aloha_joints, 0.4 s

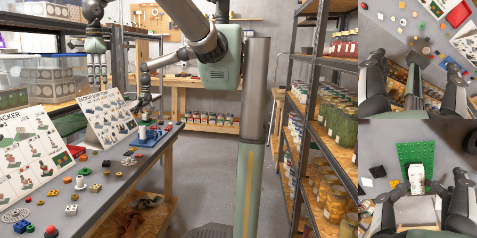R joints 84 45 -105 65 -70 4 112, 600 -412 72, 0 -1 -100, 100 -2 0, 25, tips 0 -22 144, 23 80 145, 0 20 146, -23 78 145. L joints 154 53 -143 108 -84 33 -107, 464 387 398, 0 -1 -100, 54 -84 0, 126, tips 0 76 145, 23 -74 147, 0 -74 147, -23 -74 147. Torso joints 820. Base. Camera -94 1280 502, 25 -93 -25, -96 -26 1
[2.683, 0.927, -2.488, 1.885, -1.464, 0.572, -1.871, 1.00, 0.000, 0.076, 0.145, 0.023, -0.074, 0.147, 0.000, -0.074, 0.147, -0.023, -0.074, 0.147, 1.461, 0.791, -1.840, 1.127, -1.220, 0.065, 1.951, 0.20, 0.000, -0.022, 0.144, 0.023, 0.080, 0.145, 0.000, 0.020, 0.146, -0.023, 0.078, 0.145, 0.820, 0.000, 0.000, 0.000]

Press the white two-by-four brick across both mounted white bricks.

[2.677, 0.920, -2.486, 1.878, -1.460, 0.574, -1.871, 1.00, 0.000, 0.076, 0.145, 0.023, -0.074, 0.147, 0.000, -0.074, 0.147, -0.023, -0.074, 0.147, 1.431, 0.769, -1.847, 1.079, -1.200, 0.075, 1.930, 0.08, 0.000, 0.002, 0.133, 0.023, 0.080, 0.145, 0.000, -0.017, 0.127, -0.023, 0.078, 0.145, 0.820, 0.000, 0.000, 0.000]
